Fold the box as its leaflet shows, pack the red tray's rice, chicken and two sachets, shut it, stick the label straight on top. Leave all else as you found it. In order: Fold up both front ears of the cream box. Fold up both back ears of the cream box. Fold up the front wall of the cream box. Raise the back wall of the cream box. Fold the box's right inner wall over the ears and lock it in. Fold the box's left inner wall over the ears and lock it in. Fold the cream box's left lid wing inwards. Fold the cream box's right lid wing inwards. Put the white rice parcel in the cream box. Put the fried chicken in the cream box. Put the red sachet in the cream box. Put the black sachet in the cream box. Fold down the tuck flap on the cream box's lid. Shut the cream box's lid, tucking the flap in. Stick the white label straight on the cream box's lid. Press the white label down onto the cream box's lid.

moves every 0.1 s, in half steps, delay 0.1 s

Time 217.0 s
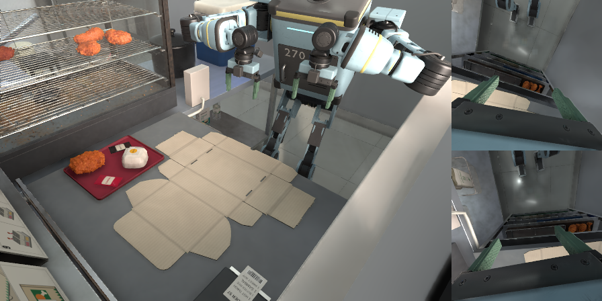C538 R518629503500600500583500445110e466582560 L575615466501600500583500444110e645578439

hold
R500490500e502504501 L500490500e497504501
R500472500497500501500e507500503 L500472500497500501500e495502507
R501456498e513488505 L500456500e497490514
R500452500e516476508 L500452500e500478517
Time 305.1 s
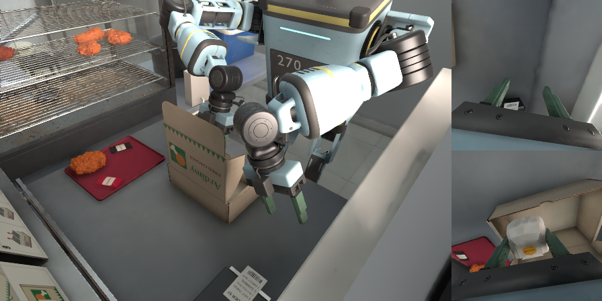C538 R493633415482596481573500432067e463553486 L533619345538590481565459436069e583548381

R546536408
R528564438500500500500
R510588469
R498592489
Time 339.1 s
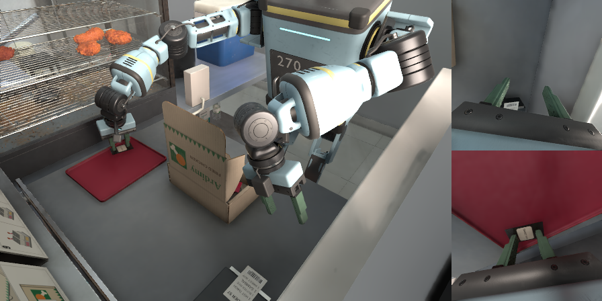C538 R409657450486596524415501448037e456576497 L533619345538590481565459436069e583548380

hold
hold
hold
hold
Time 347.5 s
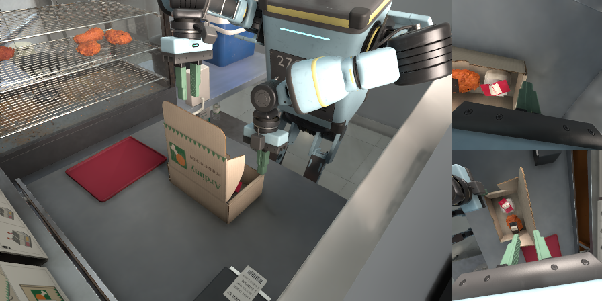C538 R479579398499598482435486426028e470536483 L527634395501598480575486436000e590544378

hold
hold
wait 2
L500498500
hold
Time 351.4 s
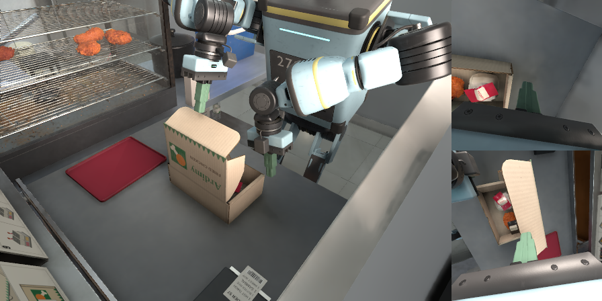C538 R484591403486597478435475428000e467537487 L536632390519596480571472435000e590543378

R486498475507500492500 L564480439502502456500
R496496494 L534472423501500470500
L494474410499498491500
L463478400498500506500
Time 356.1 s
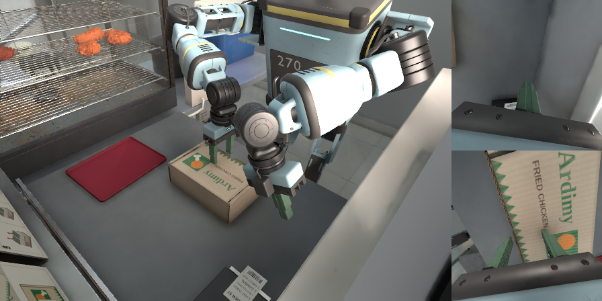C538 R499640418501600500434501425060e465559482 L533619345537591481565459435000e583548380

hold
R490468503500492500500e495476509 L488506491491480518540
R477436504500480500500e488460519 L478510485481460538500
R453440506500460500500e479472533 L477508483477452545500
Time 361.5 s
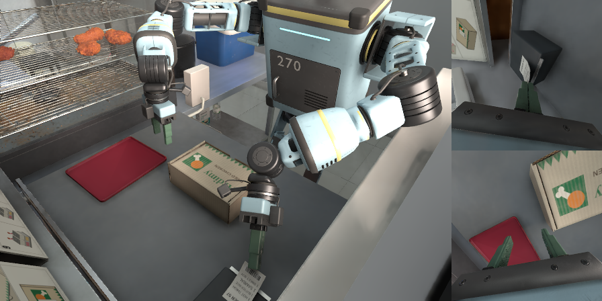C538 R454629426500600500562500422060e453558502 L515630323487562422544574551000e591563375

L502440507
L500464504
L500488500
hold
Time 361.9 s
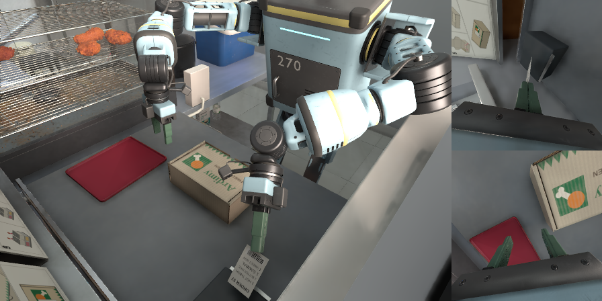C538 R454629426500600500562500422060e453558502 L515620325487562423544573551000e594556374

hold
L486500553
L473502605e468486516
L463500629
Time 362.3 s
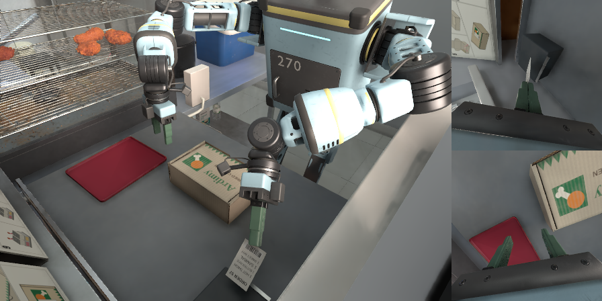C538 R454629426500600500562500422060e453558502 L514620332487562423545573551000e593556374

L464500628
L467504626
L467504625
L467502625
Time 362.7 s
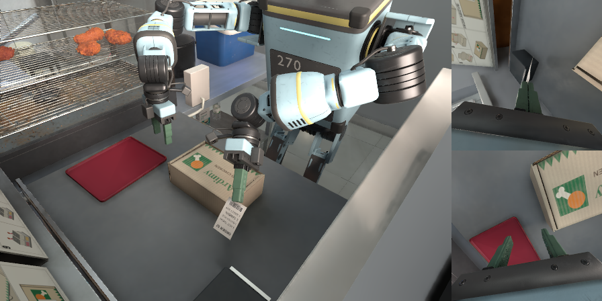C538 R454629426500600500562500422060e454558501 L507620359487562422545574551000e583554380

L465502626502502501500
L465502626e433504552
L467504625e432506560
L467502625
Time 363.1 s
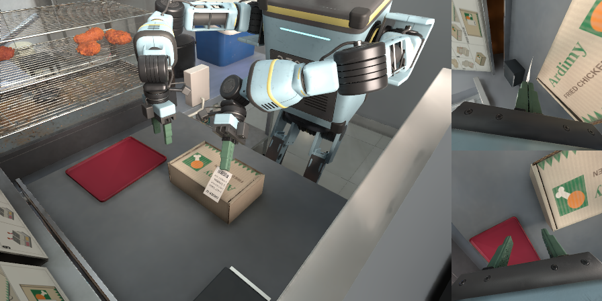C538 R454629426500600500562500422060e453558501 L500621386486562423545573551000e569555389

L469504621
L476522596
L484538565
L495542535
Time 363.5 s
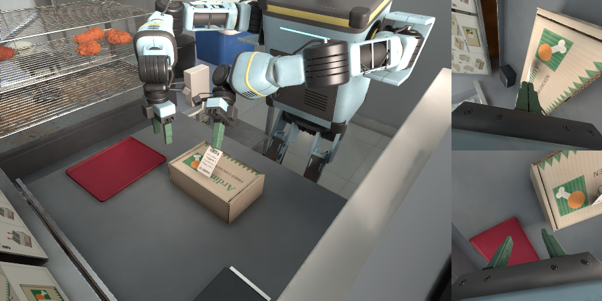C538 R454629426500600500562500422060e454558501 L494624409486562423545573551000e556559403

L504538517
L508530507
L506526507
L504524506
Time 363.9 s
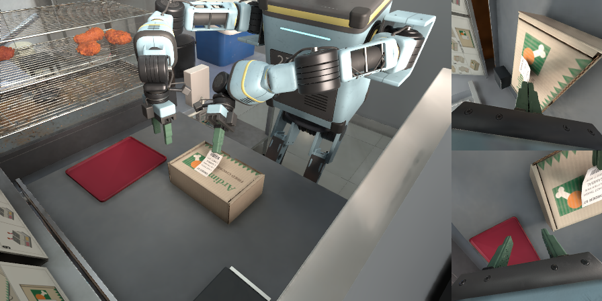C538 R454629426500600500562500422060e454558501 L495631413486562423545573551000e554565407

L503524503
L502514501
hold
L500504500
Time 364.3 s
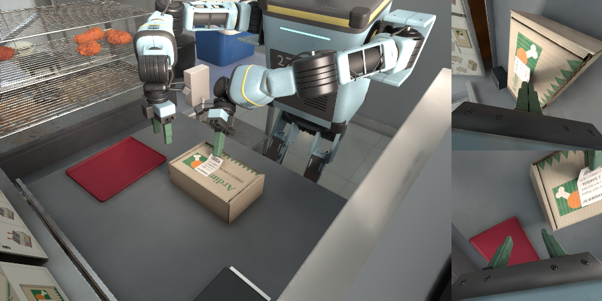C538 R454629426500600500562500422060e454558501 L495635413486562423545574551000e553567407

hold
L500500500500500500500
hold
hold
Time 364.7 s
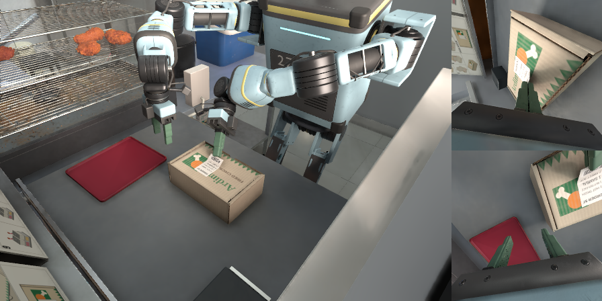C538 R454629426500600500562500422060e454558501 L495635413486561422544574551000e553567407

hold
R500500500500500500460 L500500500501500498516
R500500500500500500460
R500500500500500500460 L500500500500500500500
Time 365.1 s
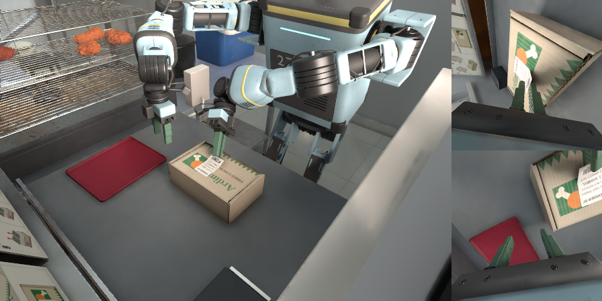C538 R454629426500600500562500422049e454558501 L495635413486562422545574551016e553567407

hold
hold
hold
hold
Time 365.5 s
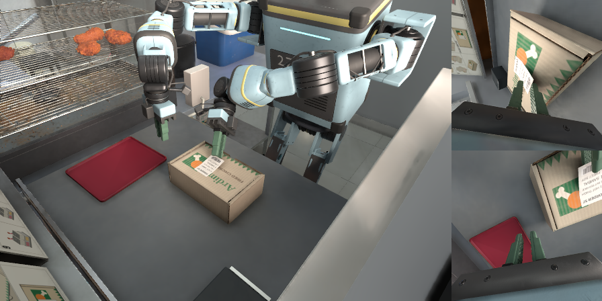C538 R454629426500600500562500422016e454558501 L495635413486562422545574551016e553567407

L502496501
L503494503501500498500
L507492509
L513494516
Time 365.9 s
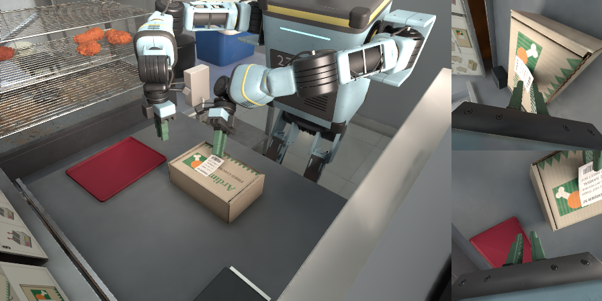C538 R454629426500600500562500422016e454558501 L496634414487562423545573551016e553567407

L522494526
R503500499 L531492531
R530502477 L553486512
R565506452 L577482478e532456456
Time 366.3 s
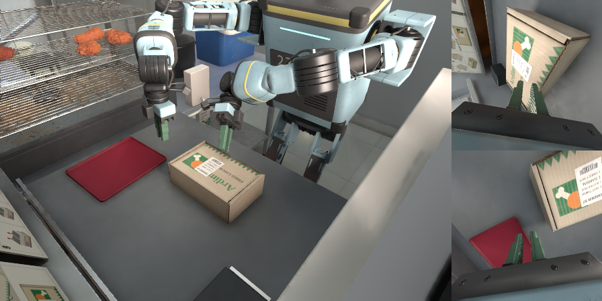C538 R455629426500600500562500422016e454558501 L502632419486562423545573551016e553566407

R589510435 L588482448502500501500e540424451
R594508433 L585482434e550424448
R591512436 L580484430
R586508437 L577480427
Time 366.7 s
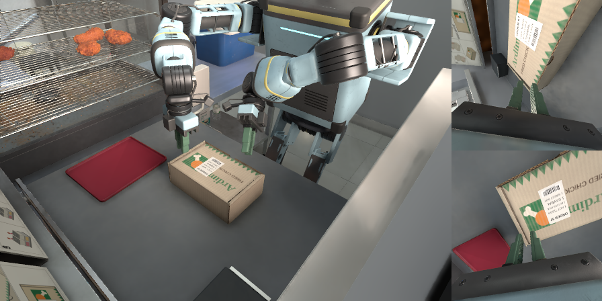C538 R473630412500600501562500422016e460559489 L519628408485562423545574551016e561554397

R571526448 L578484425
R551542462 L578482425
R527548480 L575482426
R508538495 L572482429e596480451
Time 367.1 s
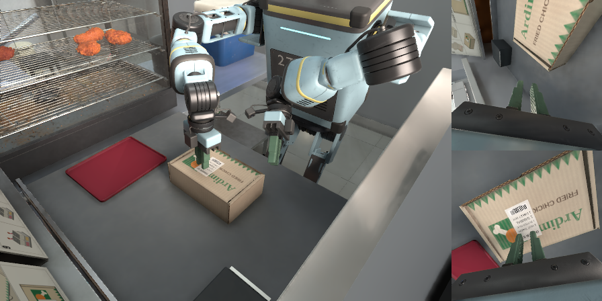C538 R487637402500600501562500422016e470563476 L536624392486562423545573551016e578546384

R500522500 L550488453
hold
R500500504501498498500 L501502496
R503484508
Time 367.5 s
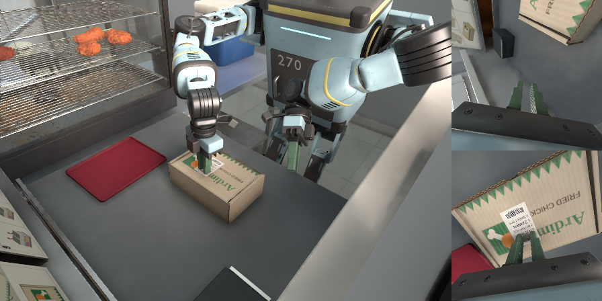C538 R487639402500600500562500422016e472566475 L544622384486562423545573551016e592543377

R514482518
R527488530
R522514526
R506528511
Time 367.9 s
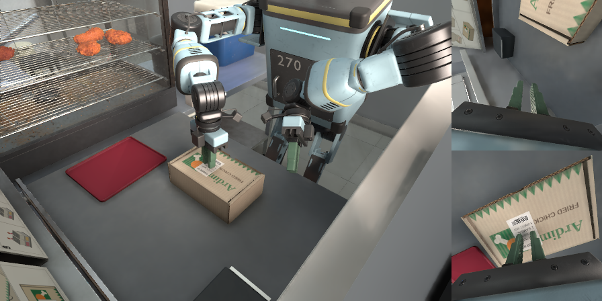C538 R491637406501600500563500422016e469564478 L544622384486562423545573551016e592544377

R501526503
R500512500
R502500501
R506484507 L498500499
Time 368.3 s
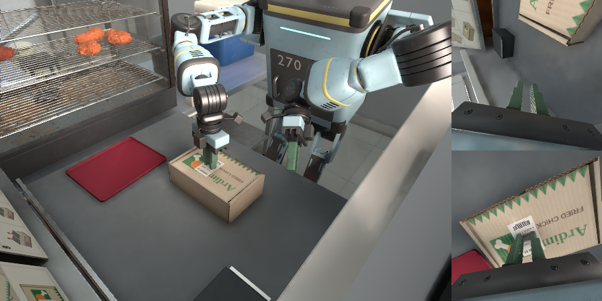C538 R491640407501600500563499422016e469565478 L544622384486562423545573551016e592544377

R517480517e492478510
R525488529
R520512525
R508530512
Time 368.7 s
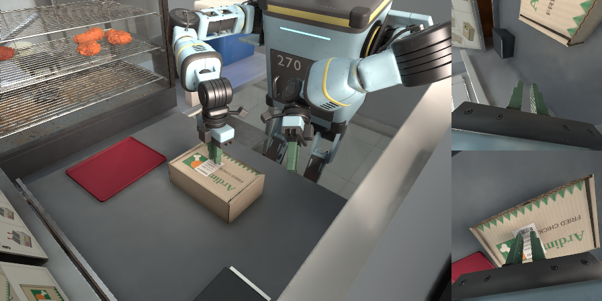C538 R495637411501600500563500422016e467562480 L544622384486562423545573551016e592543377

R502526501
hold
hold
hold
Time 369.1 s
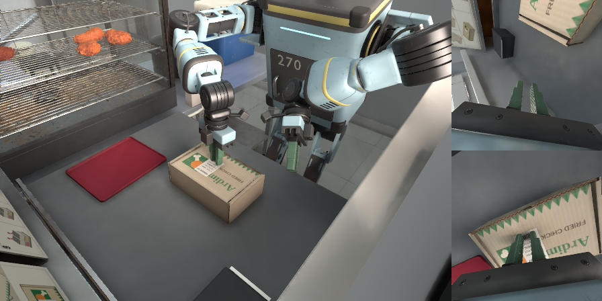C538 R496640412501600500563500422016e467563480 L544622384486562423545573551016e592543377

hold
hold
L499500497
L498500495
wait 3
R497470501501500498540 L501500498500500500540
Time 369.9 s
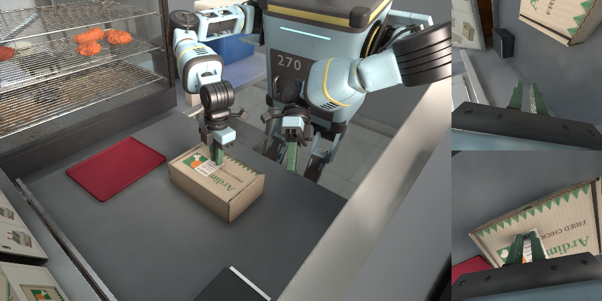C538 R496640412501600500563500422016e467563480 L544622384486562423545573551016e592544377

R492432510501500498540 L501500498500500500540
R472418528500500500540 L500498500500500500540
R454438553500500500529
R441456565
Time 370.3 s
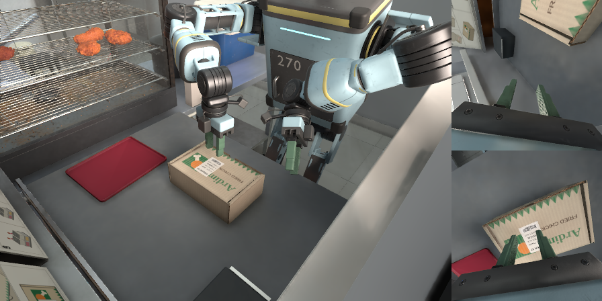C538 R493629415501600500563499422046e464557484 L544622383486562423545573551049e592543377

R438462568e458472576
R437464570e464474578
R441468565e470482574
R463480541
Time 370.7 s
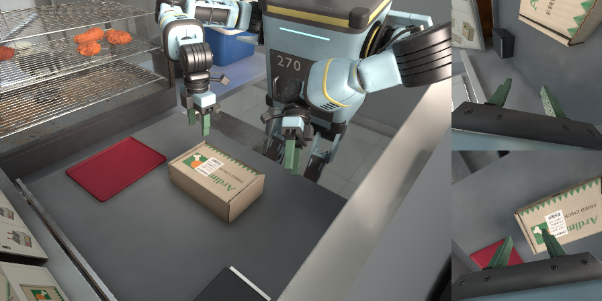C538 R480620429501600500563499422060e454551501 L544622383486562423545573551060e592544377

hold
hold
R501500498
R500500500 L500500500
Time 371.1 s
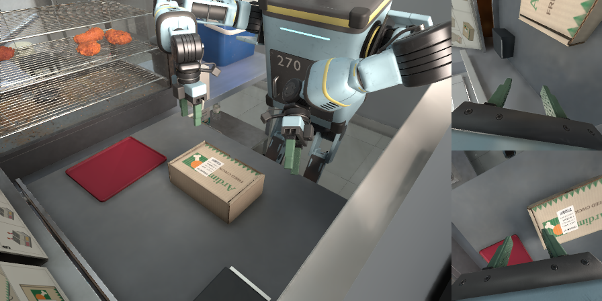C538 R475617434501600500563499422060e452550507 L544622383486562423545573551060e592544377

hold
L499500502
L499500502
hold
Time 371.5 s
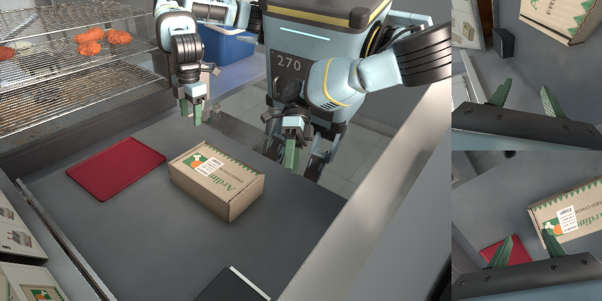C538 R475617434501600500563499422060e452550507 L544622384486562423545573551060e592543377

hold
hold
hold
hold
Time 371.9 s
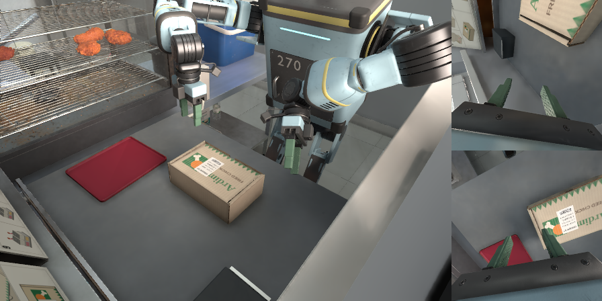C538 R475617434501600500563499422060e452550507 L544622384486562423545573551060e592543377

hold
hold
hold
hold
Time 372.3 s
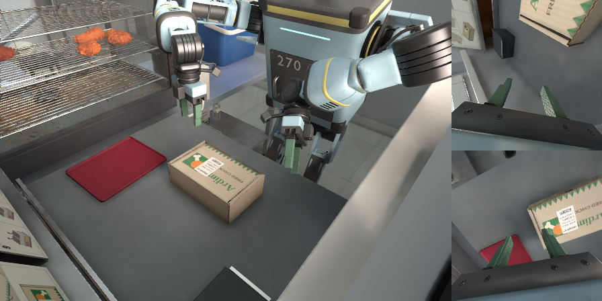C538 R475617434501600500563499422060e452550507 L544622384486562423545573551060e592543377

done
